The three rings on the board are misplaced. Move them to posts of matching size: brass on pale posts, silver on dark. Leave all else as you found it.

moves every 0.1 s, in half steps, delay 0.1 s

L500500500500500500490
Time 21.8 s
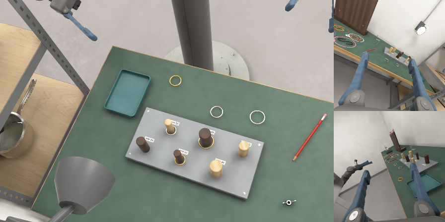C565 R428703415586507449449528418124e381745516 L570718410463509408413461531124e570735547

L491502492501502497500
L476502478503504495479
L454504453505510488500
L431506431509514482474
L413508416512516477500
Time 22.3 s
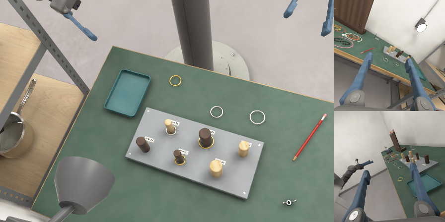C565 R428703415586507449449528418124e381745516 L563718403459513410413465534093e578736541

L405506410512518477490e591522369
L405504408511518476500e582522347
L406502406513518475489e574516328
L406500406513518475500e567506316
L406496406513518475490e555494307
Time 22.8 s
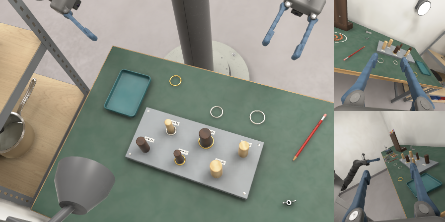C565 R428703415586507449449528418124e381745516 L543719384451528417413477544072e594740509

L406496408513520475500e540484303
L405496408513520475489
L404498406513520475500
L404500406513520475490
L404506406513520475500
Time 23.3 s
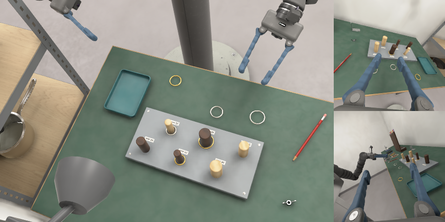C565 R428703415586507449449528418124e381745516 L521719362446546429417488555041e598735469

L405512408513520475500
L405520408513518475500
L405526408513520475500
L408532413512518477500
L415536422511518480500e435454397
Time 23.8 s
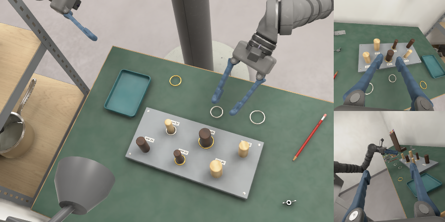C565 R428703415586507449449528418124e381745516 L504723345447560440423496564041e587725438

L430536438507514483500e449456422
L450528453505510488500
L468518472504506492500
hold
L492504496
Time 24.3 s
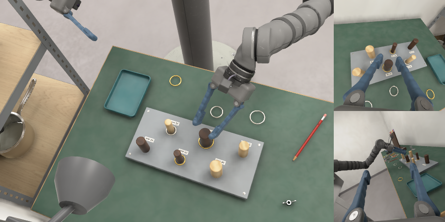C565 R428703415586507449449528418124e381745516 L493729335448567446428500569041e579719426

hold
hold
L498524501497500499500
L498550501497502497500
L498578501497502497500
L502590499496500495500
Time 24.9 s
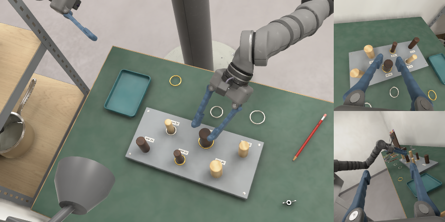C565 R428703415586507449449528418124e381745517 L493733335449567446428501570041e578722428

L505588496
L507576496497500497500
L507558496
L503542497
L502530499
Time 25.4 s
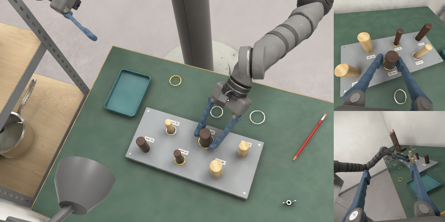C565 R428703415586507449449528418124e381745517 L494750335450567445429504570041e577728433

L498522501
L494524506
L488524510502498499500
L487520512
L488510510503500501505e489510505
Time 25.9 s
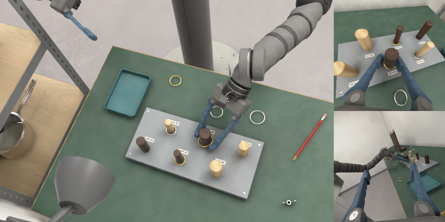C565 R428703415586507449449528418124e381745516 L493751335450566444428503569042e577729434

L487504512
L485502513
L487500512502500499500
hold
hold
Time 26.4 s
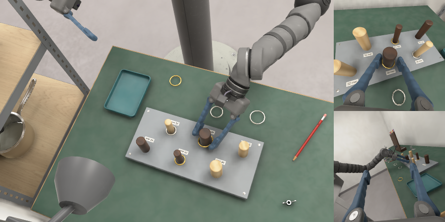C565 R428703415586507449449528418124e381745517 L493751336450566445428503569048e576730435

hold
hold
hold
L488504508503502503500
L488506508506502505490
L488508508
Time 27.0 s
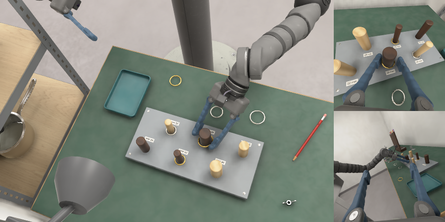C565 R428703415586507449449528418124e381745517 L493751336450567445427502569048e576730435

hold
hold
L488506508503502501500
L486506510
L488506510
L495504504
